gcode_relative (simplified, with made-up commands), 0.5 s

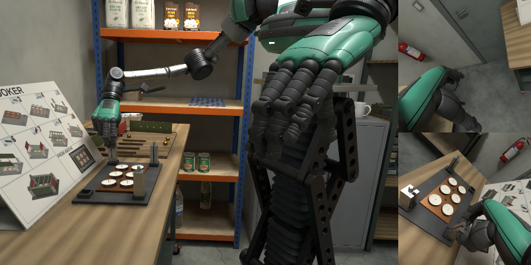R 472 -308 944, 2 -2 -100, 43 90 -1, 17, tips 16 30 124, 24 63 125, 6 61 125, -10 43 56, -22 42 50. L 393 337 1113, 0 1 -100, -100 1 0, 96, tips 15 12 123, 21 -106 124, 4 -106 125, -13 -107 122, -28 -104 102. Base. Camera 639 547 1191, -48 -85 -24, -87 48 3

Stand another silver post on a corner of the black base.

T1 G91 G1 X0.1 Y0.0 Z-11.1 A0.0 B0.0 C0.0 S2.3
T1 M100 (thumb) -0.9 0.4 0.2
T1 M100 (middle) -0.2 -0.7 -1.0
